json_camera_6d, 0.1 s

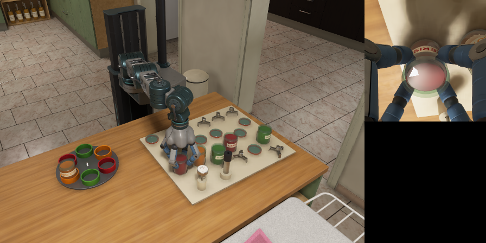R -8 141 1137, 0 81 58, 92 23 -32, 51, tips 0 -34 156, 35 0 157, 0 36 157, -35 0 156. Base. Camera 847, 0 -81 -58
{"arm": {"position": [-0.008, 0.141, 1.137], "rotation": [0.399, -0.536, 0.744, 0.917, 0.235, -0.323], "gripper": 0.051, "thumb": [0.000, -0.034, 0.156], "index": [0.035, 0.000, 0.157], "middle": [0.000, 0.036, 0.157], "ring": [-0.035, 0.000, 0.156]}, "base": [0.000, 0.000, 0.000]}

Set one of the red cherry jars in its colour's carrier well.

{"arm": {"position": [-0.010, 0.136, 1.134], "rotation": [0.398, -0.536, 0.745, 0.917, 0.236, -0.321], "gripper": 0.037, "thumb": [0.000, -0.014, 0.147], "index": [0.001, 0.000, 0.140], "middle": [0.000, 0.002, 0.140], "ring": [-0.002, 0.000, 0.140]}, "base": [0.000, 0.000, 0.000]}
